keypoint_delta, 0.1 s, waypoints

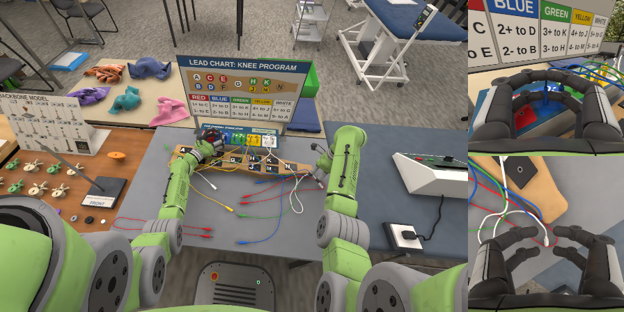R 364 712 404, -4 100 5, 73 0 69, 20, tips 19 -18 131, 18 18 131, -18 18 131, -18 -18 131. L -67 667 604, 59 0 80, 80 0 -59, 0, tips 18 6 131, 18 -4 131, -18 -10 130, -18 10 130. Base. Camera 1541, 0 82 57, 100 0 0

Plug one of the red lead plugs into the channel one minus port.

R537516460452486547460486553t500499500i500501499m500500500r500499499 L500500500t500482485i500528476m500527480r500475480 B500500500
